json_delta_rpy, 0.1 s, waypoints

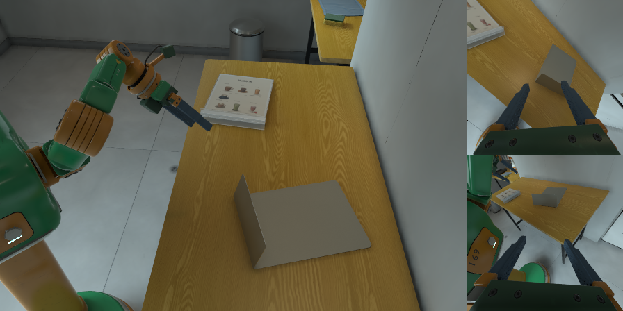R 334 -40 266, -6 83 -56, 96 -11 -26, 80. L 153 460 263, 38 54 -75, 90 -1 44, 67. Camera 707 87 813, -54 47 -70, 65 76 1

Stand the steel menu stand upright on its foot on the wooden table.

{"right": {"position": {"x": -0.3, "y": -0.2, "z": 0.0}}, "left": {"position": {"x": 15.0, "y": 9.2, "z": -17.5}, "rotation": {"roll": -7.3, "pitch": -1.4, "yaw": 5.6}}}
